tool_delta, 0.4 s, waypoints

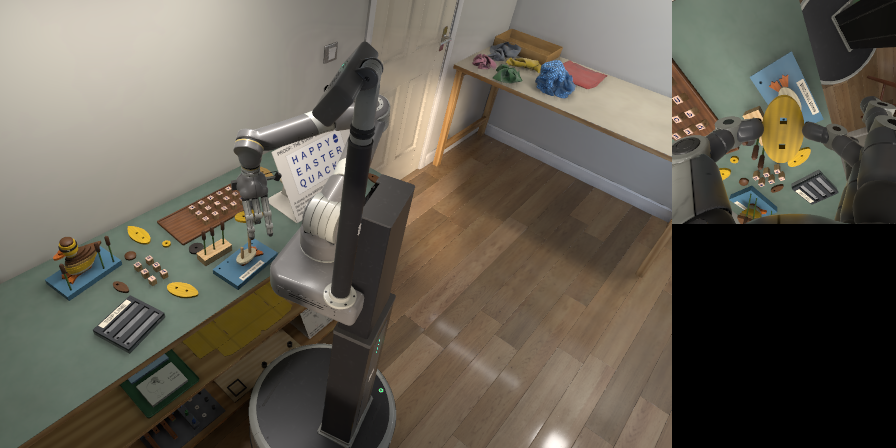R -187 1170 1321, 1 100 -3, 38 -3 -92, 44, tips 0 -36 158, 30 100 174, 0 31 160, -30 95 176. Base. Camera 2202, 6 67 74, 100 -8 0

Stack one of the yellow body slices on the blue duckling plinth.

R482512514500501453485t500513494i500494502m500479490r500500500 B500500500
